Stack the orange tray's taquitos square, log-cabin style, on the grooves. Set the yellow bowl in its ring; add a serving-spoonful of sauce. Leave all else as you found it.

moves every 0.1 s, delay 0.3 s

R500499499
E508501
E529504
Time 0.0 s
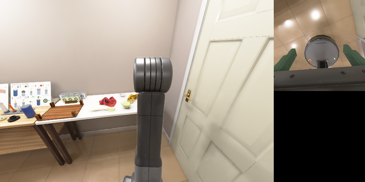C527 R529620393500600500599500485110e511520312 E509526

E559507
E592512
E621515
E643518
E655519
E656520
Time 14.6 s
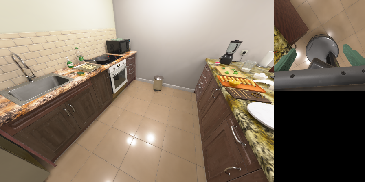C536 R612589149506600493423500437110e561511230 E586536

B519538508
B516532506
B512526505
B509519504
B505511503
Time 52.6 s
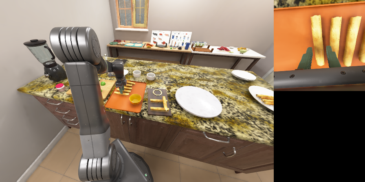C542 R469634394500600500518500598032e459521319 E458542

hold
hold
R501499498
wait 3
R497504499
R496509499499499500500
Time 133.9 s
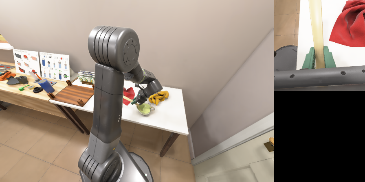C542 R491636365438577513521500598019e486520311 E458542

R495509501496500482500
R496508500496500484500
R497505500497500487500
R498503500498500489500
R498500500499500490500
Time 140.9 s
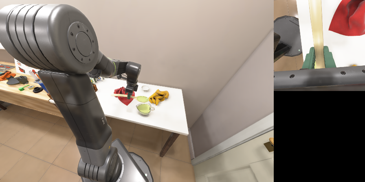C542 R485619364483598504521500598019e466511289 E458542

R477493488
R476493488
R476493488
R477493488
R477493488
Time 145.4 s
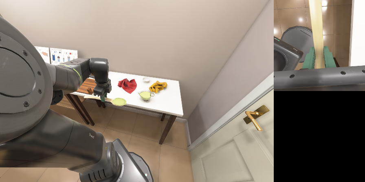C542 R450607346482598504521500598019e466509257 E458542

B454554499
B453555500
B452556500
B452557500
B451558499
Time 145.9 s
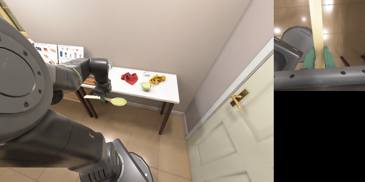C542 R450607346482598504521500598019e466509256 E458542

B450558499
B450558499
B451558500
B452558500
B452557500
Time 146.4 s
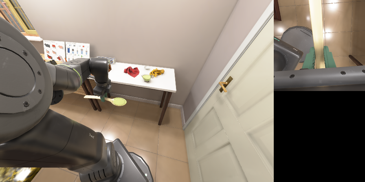C542 R450607346482598504521500598019e466509256 E458542

B453555499
B454553499
B455552500
B457550500
B459548500
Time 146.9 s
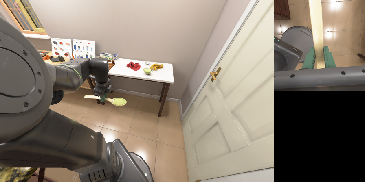C542 R450607346482598504521500598019e466509257 E458542

B462545499
B464543499
B466540500
B468537500
B471533500
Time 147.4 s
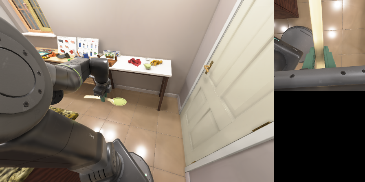C542 R450607346482598504521500598019e466509258 E458542

B475530500
B478527500
B481523499
B484519499
B487514500
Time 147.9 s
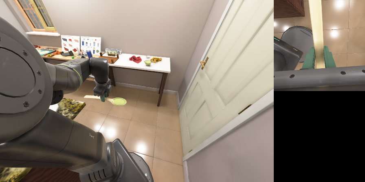C542 R450607346482598504521500598019e466509259 E458542

B491510500
B494507500
hold
B498503500
B496505500
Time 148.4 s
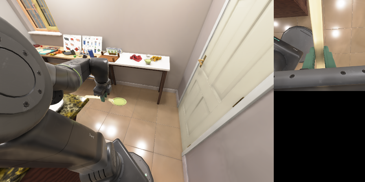C542 R450607346482598504521500598019e466509260 E458542

B492509500
B488514500
B484518500
B481522500
B478526501
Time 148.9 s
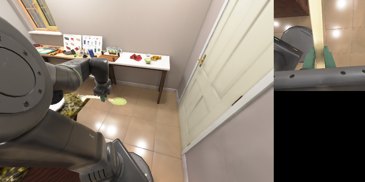C542 R450607346482598504521500598019e466509259 E458542

B476529501
B473533500
B470536500
B466539500
B464542500
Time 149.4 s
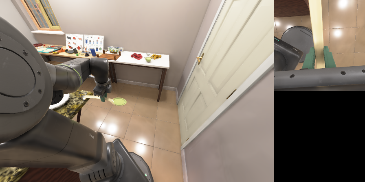C542 R450607346482598504521500598019e466509258 E458542

B462545500
B460547500
B458549500
B456552500
B455554500
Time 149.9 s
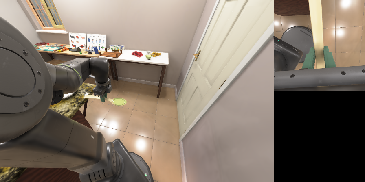C542 R450607346482598504521500598019e466509257 E458542

B453555500
B452556500
B451557501
B451558501
B451558500
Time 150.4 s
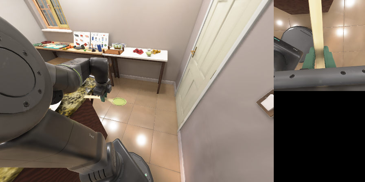C542 R450607346482598504521500598019e466509256 E458542

B451558500
B451558500
B451558500
B452557500
B453556500
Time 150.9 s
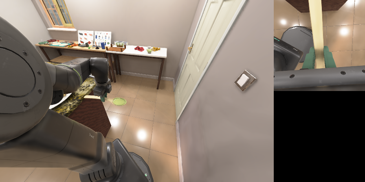C542 R450607346482598504521500598019e466509256 E458542

B454555500
B455553500
B456551501
B458549501
B461546500
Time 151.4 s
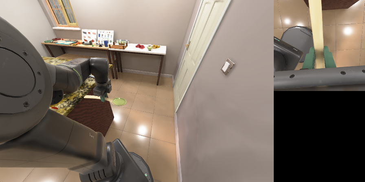C542 R450607346482598504521500598019e466509257 E458542

B463544500
B465541500
B468538500
B471534500
B473531500
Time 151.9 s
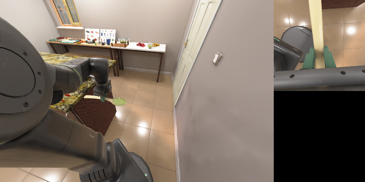C542 R450607346482598504521500598019e466509258 E458542

B476528500
B480525500
B483521500
B486516500
B489512500
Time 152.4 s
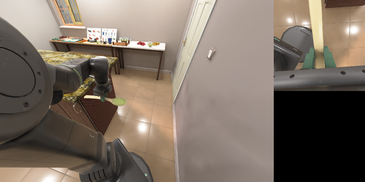C542 R450607346482598504521500598019e466509259 E458542

B493508500
B496504500
hold
hold
hold
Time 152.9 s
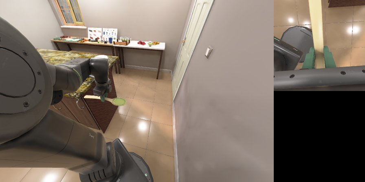C542 R450607346482598504521500598019e466509261 E458542

hold
hold
B501501500
B505503500
B511507500
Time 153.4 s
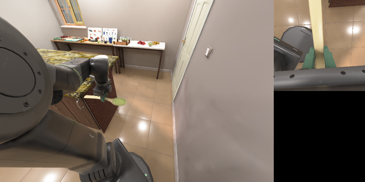C542 R450607346482598504521500598019e466509260 E458542

B516510500
B521513500
B526516500
B532520501
B536523501
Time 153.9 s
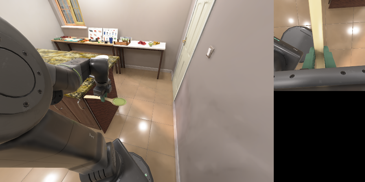C542 R450607346482598504521500598019e464509261 E458542

B540525500
B544527500
B548530501
B551532501
B554534500
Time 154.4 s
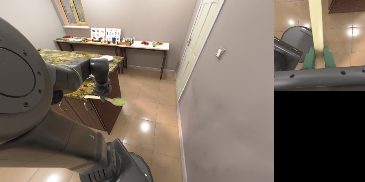C542 R449607346482598504521500598019e463509261 E458542

B557535500
B560537501
B561538501
B563539501
B563540500
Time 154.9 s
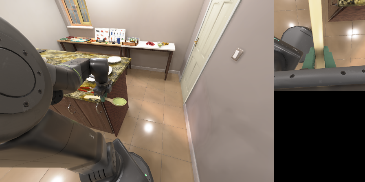C542 R450607346482598504521500598019e462509262 E458542

B564540500
B564540501
B564539501
B562539501
B561538500
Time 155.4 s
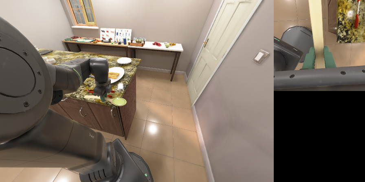C542 R450607346482598504521500598019e462509262 E458542

B559537501
B557536501
B554534501
B552532500
B548530500
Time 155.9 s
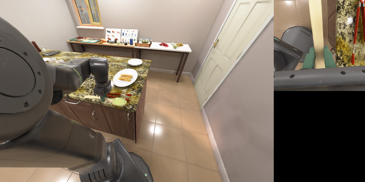C542 R450607346482598504521500598019e463509261 E458542

B544528500
B540525500
B536522501
B532519501
B527517500
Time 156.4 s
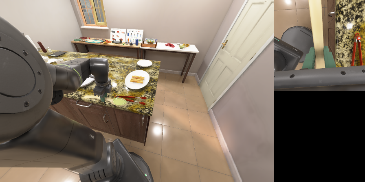C542 R450607346483598504521500598019e464509261 E458542

B521514500
B516510500
B511506500
B506503500
B503502500
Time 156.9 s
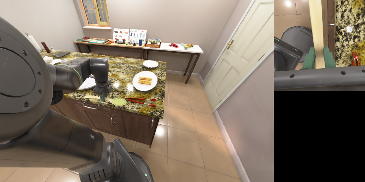C542 R450607346483598504521500598019e466509261 E458542

B505504500
B510507500
B516511500
B521514500
B526517500
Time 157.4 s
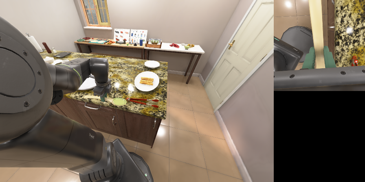C542 R449607346482598504521500598019e465509261 E458542

B531520500
B535524500
B539527500
B543529500
B547531500
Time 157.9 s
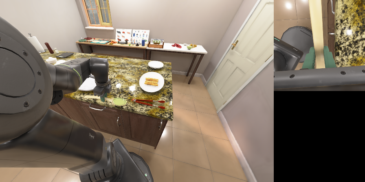C542 R449607346482598504521500598019e463509261 E458542

B551534500
B554536500
B556538500
B558539500
B560540500
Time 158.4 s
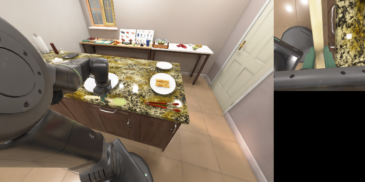C542 R449607346482598504521500598019e462509261 E458542

B561541501
B562542501
B563542500
B563542500
B562541500
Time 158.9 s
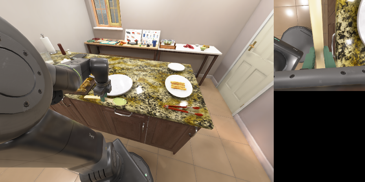C542 R450607346482598504521500598019e462509261 E458542

B561541500
B560540500
B558539500
B556537500
B553535500
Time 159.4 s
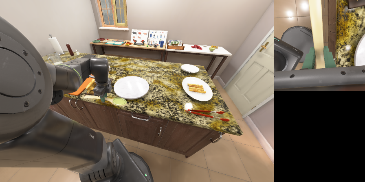C542 R450607346482598504521500598019e462509261 E458542

B550533500
B546531500
B543529500
B539526500
B535523500
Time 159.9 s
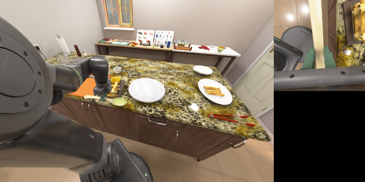C542 R450607346482598504521500598019e464509261 E458542

B530520500
B525517500
B520514500
B515510500
B509506500
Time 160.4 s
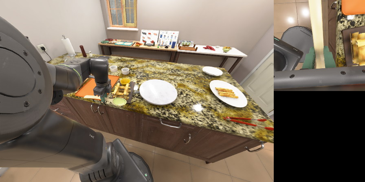C542 R450607346483598504521500598019e465509261 E458542

B504503500
hold
hold
hold
hold
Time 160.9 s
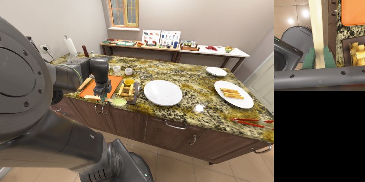C542 R450607346482598504521500598019e466509260 E458542

R501500504
R503500509
R506500516
R507501520
R508501523
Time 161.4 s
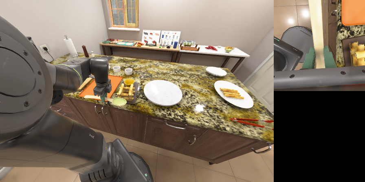C542 R450607347482598504521500598019e465509262 E458542

R509501525
R509501525
R509501525
R509500525
R509500525500501500500
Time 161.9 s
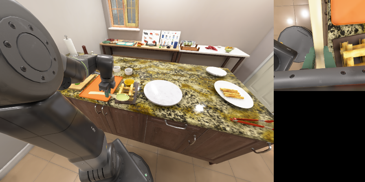C542 R454608359482598504521500598019e463509275 E458542

R509501525
R509501525
R509501524
R509500524
R508501525
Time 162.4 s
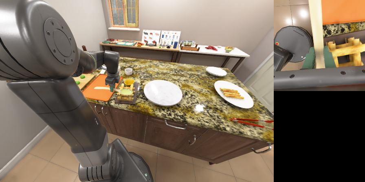C542 R459608372482598503521500598019e462511288 E458542

R507501525
R507501525
R506501525501501499500
R505502525
R503502525
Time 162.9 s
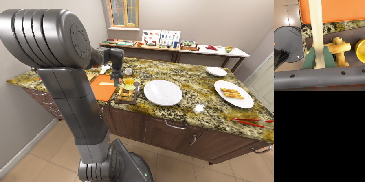C542 R463609386482598503521500598019e462514301 E458542

R502502525500500500500
R500503526
R498503526
R496504525
R494504524
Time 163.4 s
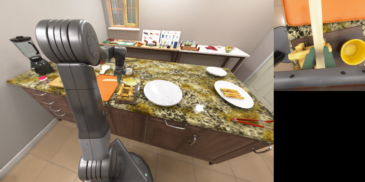C542 R465610400483598504522500598019e462518314 E458542

R492505523
R489505522
R487505522
R486506521
R486506521
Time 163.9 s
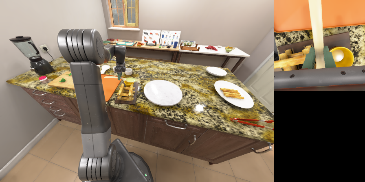C542 R462613414483598504522500597019e460525326 E458542

R485505521501500501500
R485504520501500503500
R488500516502500508500
R491495511503500512500
R495490506504501515500
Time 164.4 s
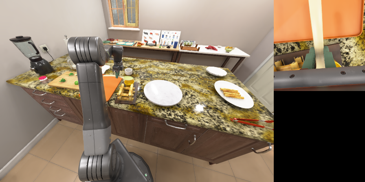C543 R455617426482598504522500598019e457532335 E458542

R496488502504500517500
R498486500505500518500
R499485499505500519500
R500484498505500519500
R502485498504500519500
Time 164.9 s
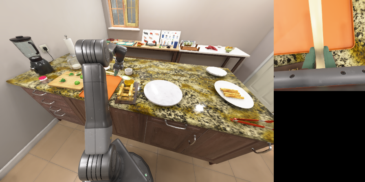C543 R451613431458590509522500597019e463532336 E458542

R506485497504500518500
R510485497505500518500
R512484496505500519500
R513485495504500519500
R514486495504500518500
